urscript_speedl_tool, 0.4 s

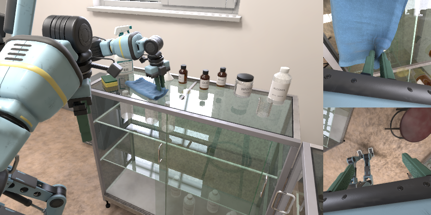R -184 305 456, 0 100 1, 28 1 -96, 110. L -4 460 987, 15 99 3, 76 -14 63, 14. Camera 1453, 0 50 86, 100 0 0

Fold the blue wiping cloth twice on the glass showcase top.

speedl(in_tool([0.000, 0.000, 0.000, 0.00, 0.00, 0.00]), a=5) # right
rq_move(0) # right
speedl(in_tool([0.000, 0.000, 0.001, 0.00, 0.00, 0.00]), a=5) # left
rq_move(212) # left
